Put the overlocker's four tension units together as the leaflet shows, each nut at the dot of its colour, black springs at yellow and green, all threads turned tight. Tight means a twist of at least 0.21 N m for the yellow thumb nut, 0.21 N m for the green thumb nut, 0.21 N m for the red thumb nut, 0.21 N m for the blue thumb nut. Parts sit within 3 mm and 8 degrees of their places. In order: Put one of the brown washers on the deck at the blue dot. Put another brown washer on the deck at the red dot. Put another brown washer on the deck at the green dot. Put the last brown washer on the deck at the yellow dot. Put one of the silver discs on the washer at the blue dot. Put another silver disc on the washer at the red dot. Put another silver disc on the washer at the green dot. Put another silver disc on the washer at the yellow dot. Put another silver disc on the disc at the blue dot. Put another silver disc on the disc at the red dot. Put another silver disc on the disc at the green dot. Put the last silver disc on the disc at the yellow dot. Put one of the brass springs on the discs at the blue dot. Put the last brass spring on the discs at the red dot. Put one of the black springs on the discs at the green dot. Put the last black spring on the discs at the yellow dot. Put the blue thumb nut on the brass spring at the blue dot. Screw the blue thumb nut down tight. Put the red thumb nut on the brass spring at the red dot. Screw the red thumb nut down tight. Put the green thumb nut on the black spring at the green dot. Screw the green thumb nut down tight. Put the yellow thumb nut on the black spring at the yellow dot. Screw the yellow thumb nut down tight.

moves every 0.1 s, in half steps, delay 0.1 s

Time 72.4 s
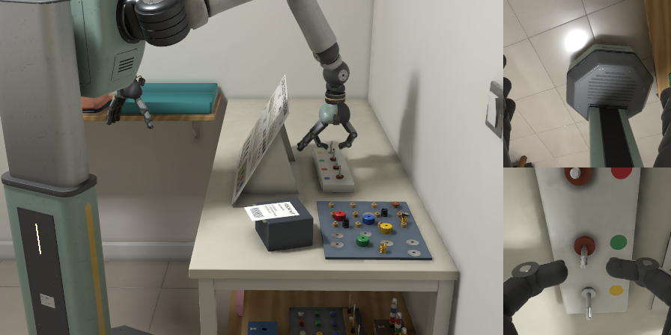C523 R559667690501600500400501500030t500475629i523603629m500523631r477599633e518535657 L396661747500600500590500456126t500576645i523426647m500426647r477426647e331555754

hold
hold
R498488498
R498478498e504492492
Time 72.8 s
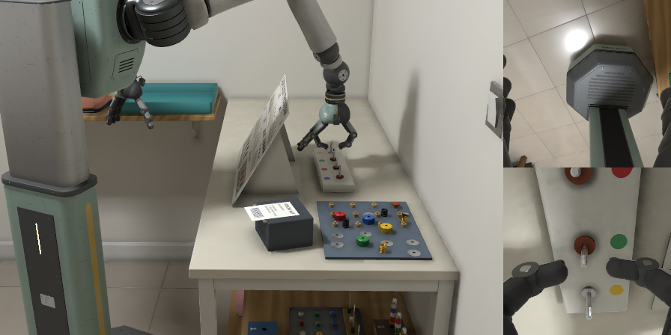C523 R559667691501600500400501500030t500475629i523603629m500523631r477599633e518534657 L396661747500600500590500456126t500576645i523426647m500426647r477426647e331555754

R499470480e511484472
R500468454500502500500e518478449
R501474426500506500500e529484421
R500488406500508500500e534494401
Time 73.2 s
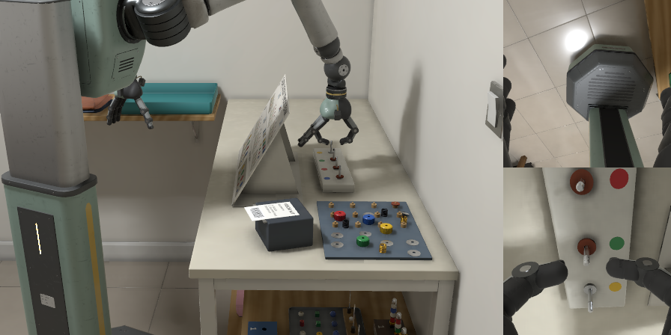C523 R559662686500600500400500500030t500475629i523603629m500523631r477599633e520530650 L396661747500600500590500456126t500576645i523426647m500426647r477426647e331555754

R502496394500510500500e528500403
R502498394498512500500r500504496e516496415
R502498394498514500500e509494424
R500498394500516500500e505492424
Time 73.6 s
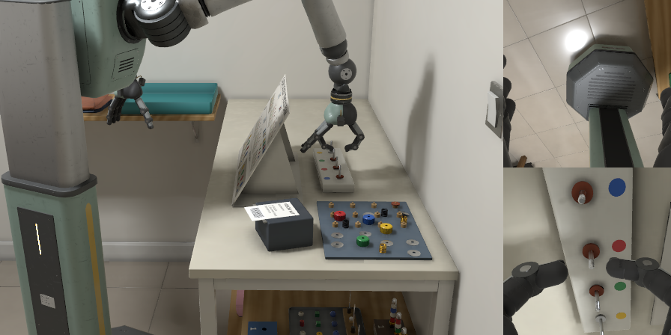C523 R560661665500600500400500508030t500475629i523603629m500523631r477599633e526528628 L396661747500600500590500456126t500576645i523426647m500426647r477426647e331555754

R500498394500516500500
R500498394498516500500r500504496
R500498392498516500500
R502498392500516498500e488488444
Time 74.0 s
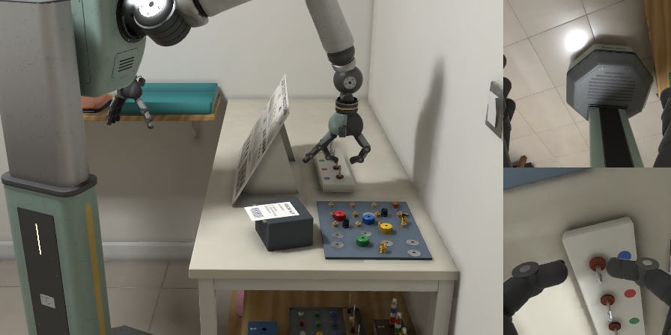C523 R560661645500600500402500518030t500475629i523603629m500523631r477598633e526526610 L396661747500600500590500456126t500576645i523426647m500426647r477426647e331555754

R500498392500514498500e486486455
R500496392500514500500r500504496e486484463
R500496404500512500500
R501498418498508500500
